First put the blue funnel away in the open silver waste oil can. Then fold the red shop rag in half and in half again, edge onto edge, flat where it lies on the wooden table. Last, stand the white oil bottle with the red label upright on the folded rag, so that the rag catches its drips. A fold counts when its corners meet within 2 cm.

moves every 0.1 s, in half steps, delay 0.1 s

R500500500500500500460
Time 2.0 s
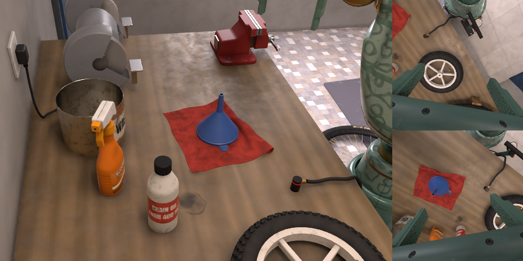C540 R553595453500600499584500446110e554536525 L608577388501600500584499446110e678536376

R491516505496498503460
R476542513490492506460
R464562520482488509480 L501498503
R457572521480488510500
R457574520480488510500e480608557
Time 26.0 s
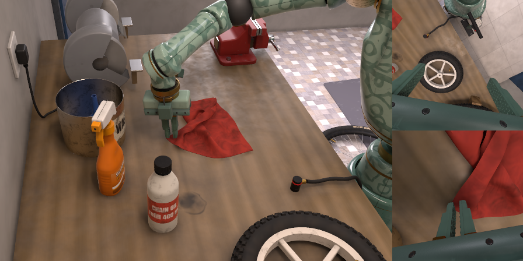C540 R493679453512599499599488489002e533613509 L608577388501600500584499446110e678536376

R500498500500500500497
R500500500
hold
hold
hold
R499486502499502502500
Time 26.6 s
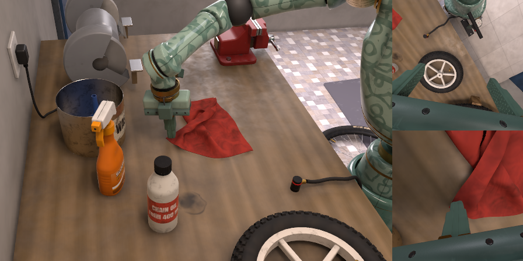C540 R493679453512599499599488489000e533613508 L608577388501600500584499446110e678536376

R497474501500506504500
R493478501502510510500
R491488500501512512500
R494494499501508507500
hold
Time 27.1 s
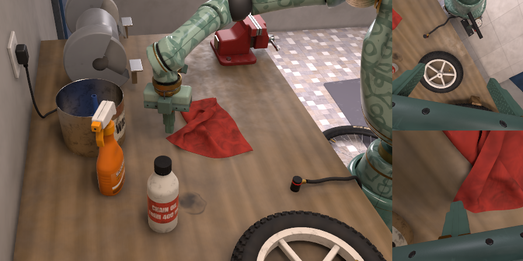C540 R491675453505600499598495482000e532611511 L608577388501600500584499446110e678536376

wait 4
R501500503
hold
hold
hold
R502514501499500502534
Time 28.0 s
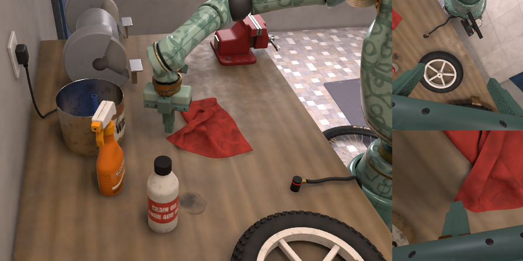C540 R491675453505600499598495482000e532611511 L608577388501600500584499446110e678536376

R502526501
R500530500
R501528498
R503516499
hold
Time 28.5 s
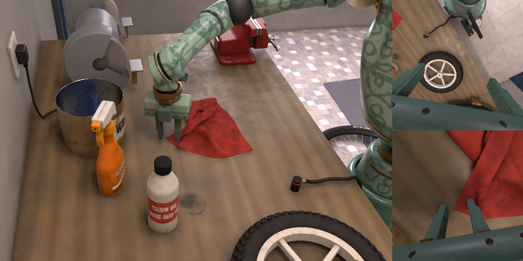C540 R491681453503600499598496482034e533613510 L608577388501600500584499446110e678536376

R502506501
hold
R502506501501500498494
hold
R502506501500500500494
hold
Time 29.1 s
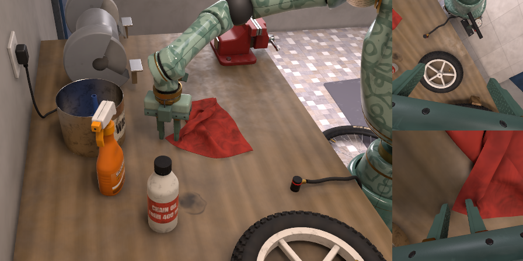C540 R492681453504600499598496482023e533614510 L608577388501600500584499446110e678536376

R500506500500500500494
hold
R499506502500500500494
hold
R499506502502500501497
